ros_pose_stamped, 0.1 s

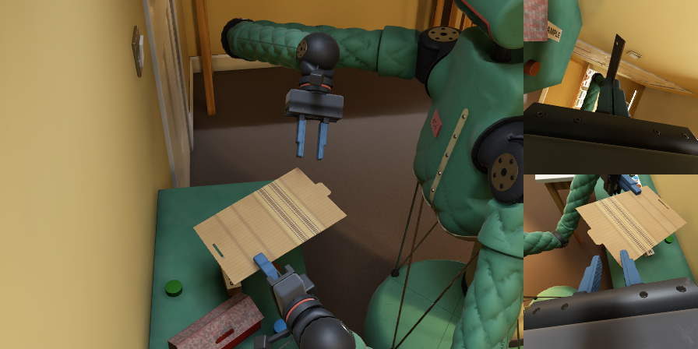R 504 134 241, 22 71 -67, 97 -9 22, 30. L 636 342 168, 38 -93 0, 18 7 98, 0. Camera 719 1082 1008, -9 -76 -65, -99 15 -3
right_pose: {position: {x: 0.5039, y: 0.1343, z: 0.2415}, orientation: {x: -0.646, y: -0.646, z: -0.360, w: 0.189}}
right_gripper: {position: 0.0305}
left_pose: {position: {x: 0.6364, y: 0.3420, z: 0.1682}, orientation: {x: 0.677, y: 0.202, z: 0.069, w: 0.704}}
left_gripper: {position: 0.0002}

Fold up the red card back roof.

right_pose: {position: {x: 0.5077, y: 0.1189, z: 0.2377}, orientation: {x: -0.537, y: -0.699, z: -0.437, w: 0.179}}
left_pose: {position: {x: 0.6364, y: 0.3419, z: 0.1681}, orientation: {x: 0.677, y: 0.201, z: 0.069, w: 0.704}}
left_gripper: {position: 0.0000}
